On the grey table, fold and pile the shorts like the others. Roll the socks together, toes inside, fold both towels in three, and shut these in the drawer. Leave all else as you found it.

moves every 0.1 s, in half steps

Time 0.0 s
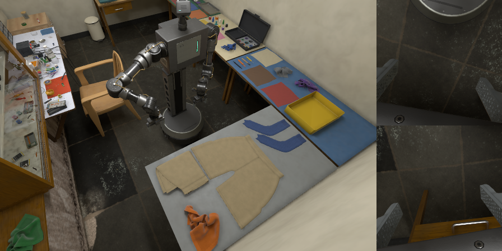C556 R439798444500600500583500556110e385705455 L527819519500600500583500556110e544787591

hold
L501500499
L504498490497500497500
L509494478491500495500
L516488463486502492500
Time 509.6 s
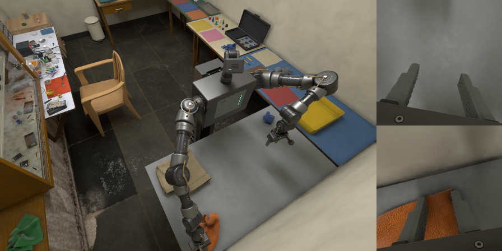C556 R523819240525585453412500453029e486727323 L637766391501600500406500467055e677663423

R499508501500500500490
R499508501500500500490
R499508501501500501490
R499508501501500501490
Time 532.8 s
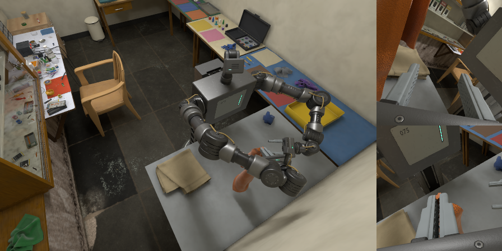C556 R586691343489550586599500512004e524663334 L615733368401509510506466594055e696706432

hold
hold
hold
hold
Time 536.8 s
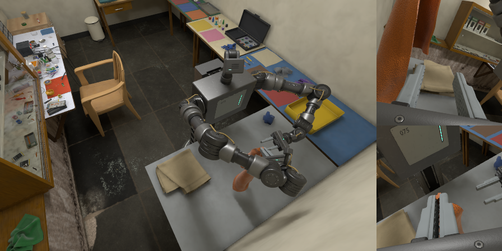C556 R586691343489550586599500512004e524663334 L609736371405507469468485594040e703707448

L486508509487474499500
L488508510487472499500
L488508510487472499500e503518517
L488508510487472499500e503522514
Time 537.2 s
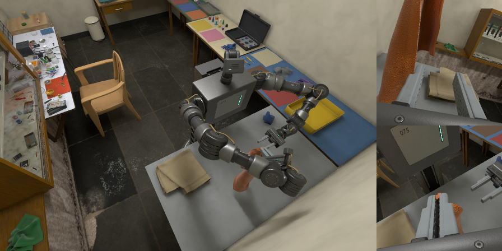C556 R586691343489550586599500512004e524663334 L606738373413505451451493587040e705710452

L489506509486474500500
L490506507489478500500
L493504504493484502500
hold
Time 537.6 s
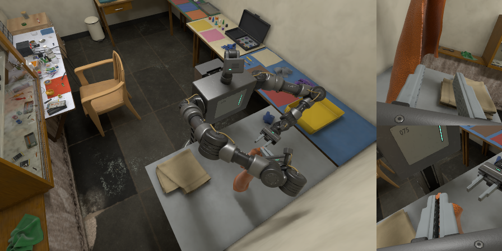C556 R586691343489550586599500512004e524663334 L604739374421501439439499579040e705716454

L499500501
hold
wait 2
L493500493499498499490
L483498484
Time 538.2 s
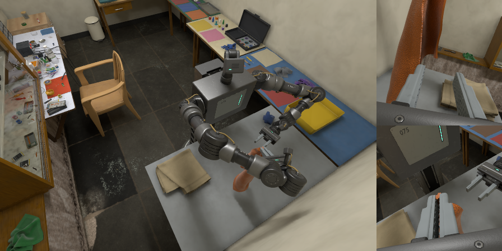C556 R586691343489550586599500512004e524663334 L604739374423500437437500577040e704717454

L469498474500496500500
L461498466500496500500
L459498462500496500500
L459498462500494500500e474504437
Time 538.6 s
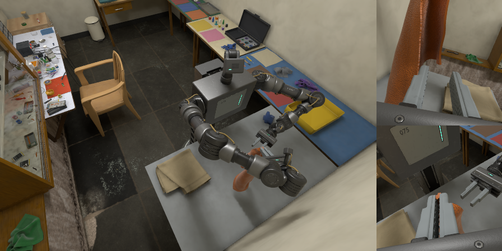C556 R586691343489550586599500512004e524663334 L597739367424500435435500576030e701720444

L459498462e471508440
L459500464500496500500e469510443
L458498463
L459500464
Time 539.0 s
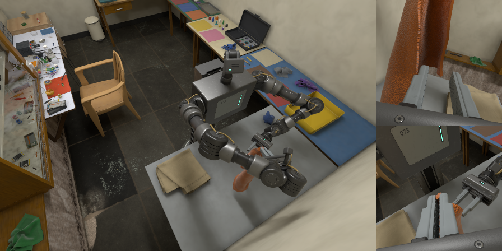C556 R586691343489550586599500512004e524663334 L589739360426500433433500574030e695721432

L459500464
L459500464
L465500470
L475500480
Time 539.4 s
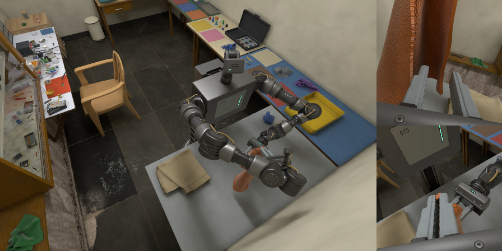C556 R586691343489550586599500512004e524663334 L581739353426500433433500574030e689723423

L487498490
hold
hold
hold
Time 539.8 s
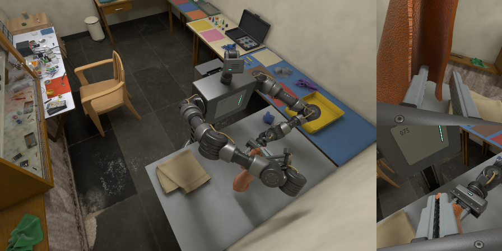C556 R586691343489550586599500512004e524663334 L579739351426500433433500574030e687723421

hold
hold
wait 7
L500500500500500500470
hold
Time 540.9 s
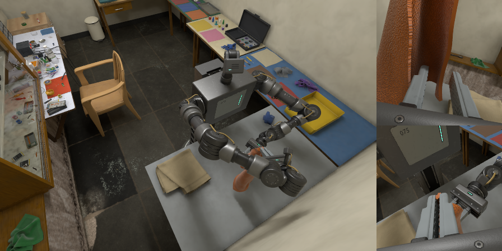C556 R586691343489550586599500512004e524663334 L579739351426500433433500574030e687723421

hold
hold
hold
hold
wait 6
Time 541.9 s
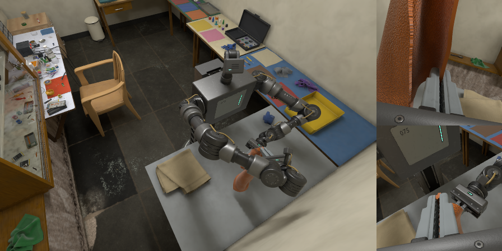C556 R586691343489550586599500512004e524663334 L579739351426500433433500574003e687723421

R500500500499506499500 L509500503501500496500
R503500497499514499500 L517500505505500491500e513462507
R503500497499522499500e467488500 L527498509510502487500
R504502496497528500500 L533498509512502484500
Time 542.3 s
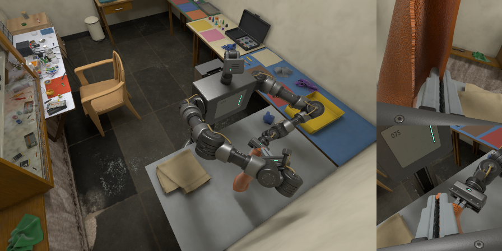C556 R586691342499550586600500501004e520662333 L583739352426507433433501574003e690717423

R505502494496534499500 L537498510512502481500
R507502496496536499500 L537496510512502481500
R505502494497534500500 L537496510512502481500
R505502494497534500500 L534496510512502484500
